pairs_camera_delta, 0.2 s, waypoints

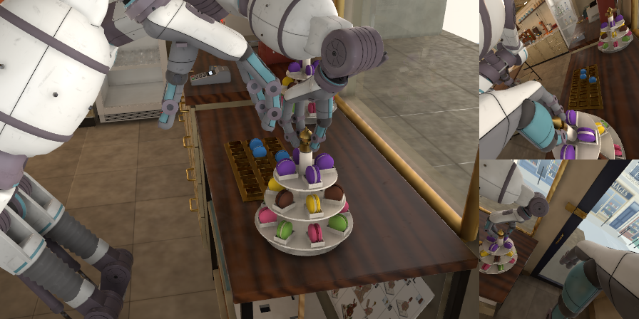R -33 -62 668, 3 88 48, 100 -4 1, 119, tips 21 -14 152, 30 130 154, 6 130 155. L 146 -43 1030, 4 88 47, 67 33 -67, 18, tips 22 -38 153, 34 -76 154, 8 -77 154. Base. Camera 1563, -4 -88 -47

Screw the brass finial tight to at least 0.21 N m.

R: position x=+0 y=+0 z=+0 thumb thumb_x=+0 thumb_y=+0 thumb_z=+0 index index_x=+0 index_y=+0 index_z=+0 middle middle_x=+0 middle_y=+0 middle_z=+0 | L: position x=+1 y=+0 z=-1 rotation rx=-0.2 ry=-4.0 rz=-2.1 grip=+1 thumb thumb_x=+0 thumb_y=+0 thumb_z=+0 index index_x=+0 index_y=+0 index_z=+0 middle middle_x=+0 middle_y=+0 middle_z=+0 | base forward=+0 left=+0 turn_left=+0.0
